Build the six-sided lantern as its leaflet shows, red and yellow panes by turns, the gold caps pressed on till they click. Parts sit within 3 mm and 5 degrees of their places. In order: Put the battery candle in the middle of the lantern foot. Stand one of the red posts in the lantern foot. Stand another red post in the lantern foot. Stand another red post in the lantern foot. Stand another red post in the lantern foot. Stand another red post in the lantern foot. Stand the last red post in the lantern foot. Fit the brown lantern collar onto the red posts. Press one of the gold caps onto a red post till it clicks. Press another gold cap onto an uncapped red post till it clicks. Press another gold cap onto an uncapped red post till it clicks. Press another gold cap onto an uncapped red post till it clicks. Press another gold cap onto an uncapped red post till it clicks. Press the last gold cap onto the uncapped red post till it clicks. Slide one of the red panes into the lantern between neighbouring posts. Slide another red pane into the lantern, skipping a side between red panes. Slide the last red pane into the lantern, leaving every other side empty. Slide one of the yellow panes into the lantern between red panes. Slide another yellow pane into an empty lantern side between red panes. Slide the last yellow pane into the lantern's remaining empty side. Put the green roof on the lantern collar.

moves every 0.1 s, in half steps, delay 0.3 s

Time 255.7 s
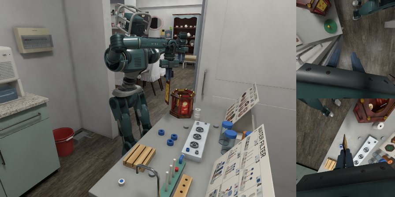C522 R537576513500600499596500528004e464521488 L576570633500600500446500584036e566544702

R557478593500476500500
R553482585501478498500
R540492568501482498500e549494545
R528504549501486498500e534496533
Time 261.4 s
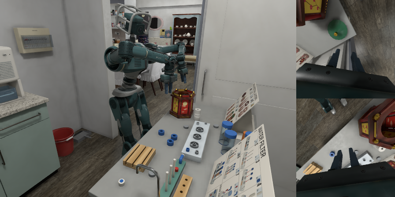C522 R537603521501600500583499555022e472530487 L583613610524597507475499597036e582541678

R486510484 L509560470499510490500
L506542487
L502526497
R500500500 L501514498
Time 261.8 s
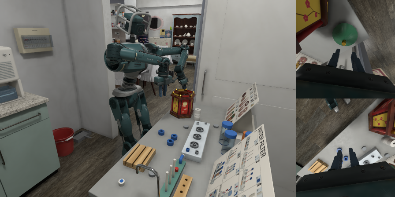C522 R528603509501600500583499555022e459532483 L585631599535594504489499599036e588547661

hold
L500502500
hold
hold
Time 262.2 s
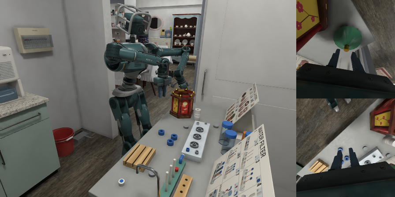C522 R527604509501600500584499555022e459532483 L586638597537593503491500600036e589550657

hold
L503502502500502500500
L507508504
L507520504
L503528502
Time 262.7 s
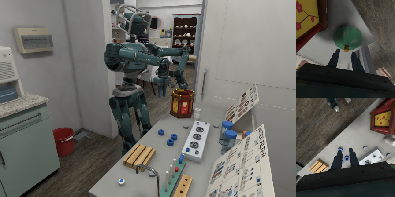C522 R527604508501600500584499555022e458532482 L586638597537593503491500600036e589551657

L500526500
L498520499
hold
L500504500
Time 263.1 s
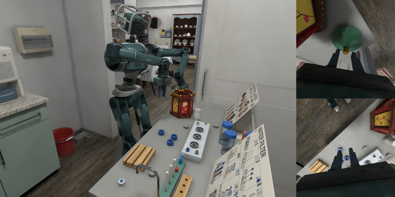C522 R527604508501600500584499555022e459532483 L587642598536593503492500600036e589552658

hold
L500500500500500500464
hold
hold
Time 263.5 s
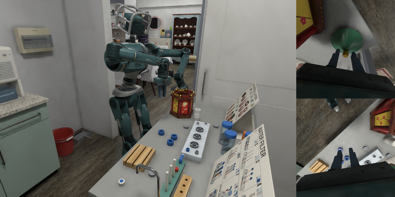C522 R527604508501600500584499555022e459532483 L587644598537593503492500600036e589554657

hold
hold
hold
hold
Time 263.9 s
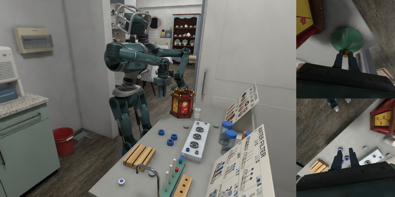C522 R527604508501600500584499555022e459532483 L587644598537593503492500600017e589554657

hold
L500482500500498500500
L500458500500494500500
L500428500500488500500
L501408503501482498500
L501396503501480498500e494448510
L500392500502478501500e493444507
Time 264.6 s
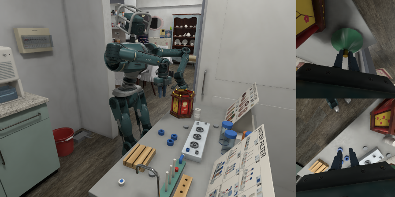C522 R527604508501600500584499555022e459532483 L587640598536593503490500599016e589552658

L498390496502478501500e492448505
L496390491500478500500e491450499
L492392483500478500500
L489394472500478500500
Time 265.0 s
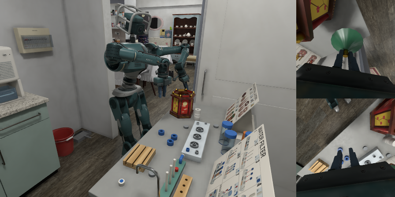C522 R527604508501600500584499555022e459532482 L587620598536593509477500597016e588542661

L485400460500478500500
L482412451500478500500
L477428438500480500500
L473440426500480500500e483458414
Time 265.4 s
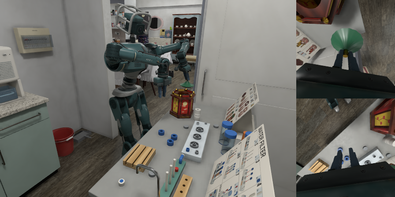C522 R527604508501600500584500555022e459532483 L586597595534593514461500592016e586532658

L469456414501480498500
L466472408501478498500e469464395
L466492408500480500500e464472399
L469510414498482499500e466488408
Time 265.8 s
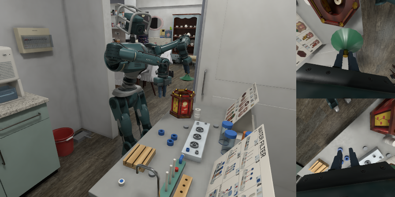C522 R527604508501600500584500555022e459532483 L581582582531593520448499585016e584523644

L474534432498484499500e478512422
L479556447498484499500e486528437
L487576464497482501500e495538452
L491584480499482502500
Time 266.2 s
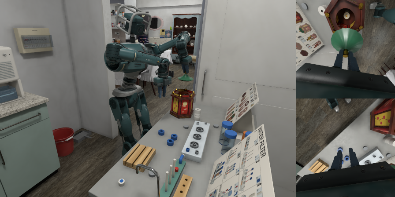C522 R527604508501600500584500555022e459532483 L574579564528593525436499577016e577518623

L495568492500488500500
L499550497
L500528500
L500514500
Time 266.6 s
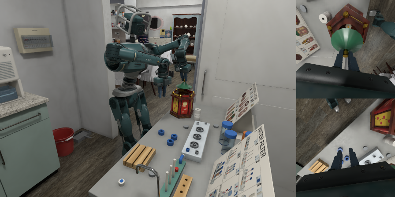C522 R527604508501600500584499555022e459532483 L571593556525593528427499568016e575525612

L500504500
hold
hold
hold
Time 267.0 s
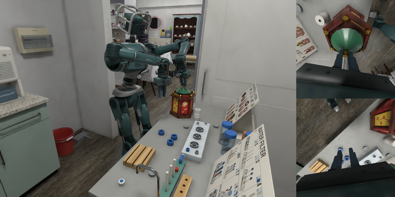C522 R527604508501600500584499555022e459532483 L570600555525593528425500566016e576529610

hold
L500504500
L500510500499500502500
L500516500
L502516501
L500516500
L500514500
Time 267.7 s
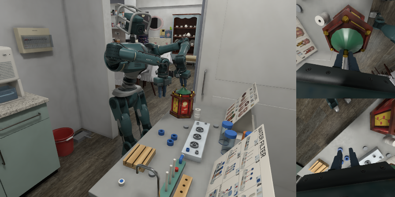C522 R527604508501600500584499555022e459532483 L570601555524593528425499567016e576530610

hold
hold
hold
L500500500500500500519
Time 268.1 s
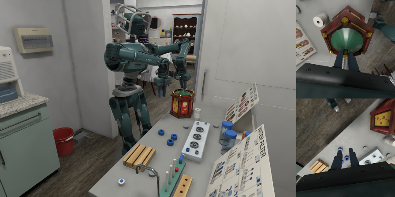C522 R527604508501600500584499555022e459532483 L570605555524593528425499567016e576531610

hold
hold
hold
L500498500
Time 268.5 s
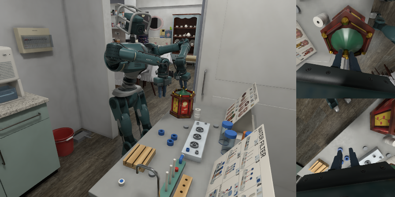C522 R527604508501600500584499555022e459532483 L570605555524593528425499567026e576531610

L500484500
L499464502
L497446508495496504500
L495434518491492506500
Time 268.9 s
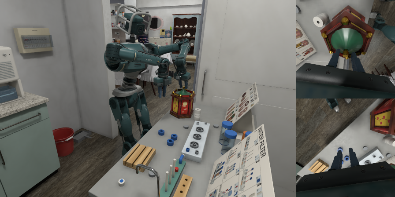C522 R527604508501600500584499555022e459532483 L570605555524593528425499567035e576531610

L495428537486488510500
L493430557485486512500
L490432572484484514500
L490438576483486513500e517474612
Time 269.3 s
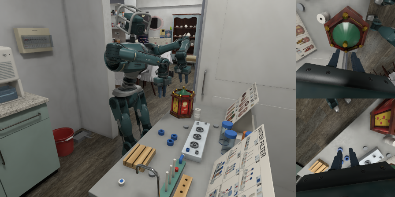C522 R527604508501600500584499555022e459532483 L570593558520595525423500564035e577526615

L491442582481486514500e511482618
L491448582483486513500
L491454577484486511500
L492464568486488510500
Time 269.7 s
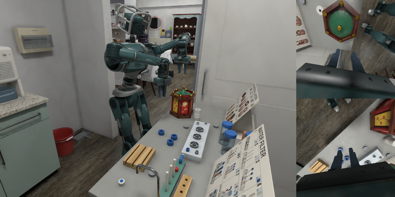C522 R527604508501600500584499555022e458532482 L568579572510599514417500556035e582520635

L493480552490490508500
L495494537492494505500
L498500518
L500502504499498502500
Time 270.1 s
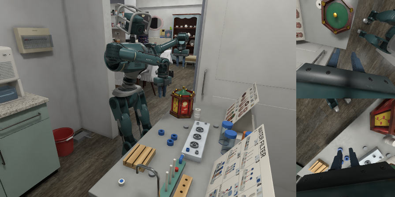C522 R527604508501600500584499555022e458532482 L567570588501600503412500548035e582521658

L500502500
hold
hold
hold
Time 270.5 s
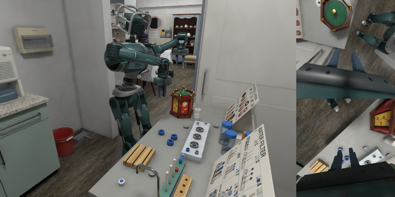C522 R527604508501600500584499555022e458532482 L566570591500600500411500545035e581523665

hold
hold
hold
hold
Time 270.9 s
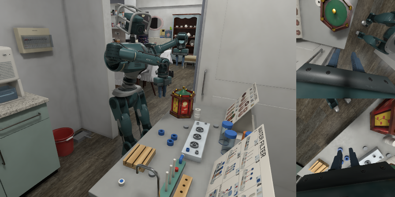C522 R527604508501600500584499555022e459532483 L566570591500600500411500545035e582523665

hold
hold
hold
hold
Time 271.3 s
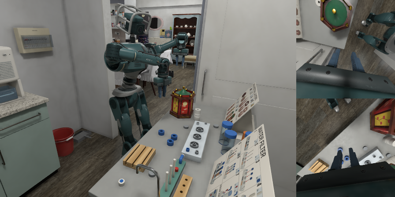C522 R527604508501600500584499555022e459532483 L566570591500600500411500545035e582523665

done
